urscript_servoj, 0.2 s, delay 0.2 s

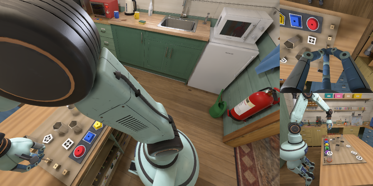R joints -31 17 103 -4 54 -36, 396 244 179, 0 1 -100, 35 94 1, 0, tips 0 -7 147, 7 4 146, -8 5 146. Torso joints 285. Base. Camera 2 141 669, 24 -57 -78, -92 -39 0
servoj([-0.5491, 0.2882, 1.7953, -0.0727, 0.9428, -0.6234])
rq_move(255)
set_thumb([0.000, -0.007, 0.147])
set_index([0.007, 0.004, 0.146])
set_middle([-0.008, 0.005, 0.146])
set_torso([0.285])
set_base([0.000, 0.000, 0.0000])

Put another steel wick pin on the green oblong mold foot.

servoj([-0.3791, 0.1243, 1.9456, -0.0491, 0.9521, -0.8068])
set_thumb([0.000, -0.003, 0.144])
set_index([0.002, 0.001, 0.144])
set_middle([-0.003, 0.002, 0.144])
set_base([0.000, 0.000, 0.0001])
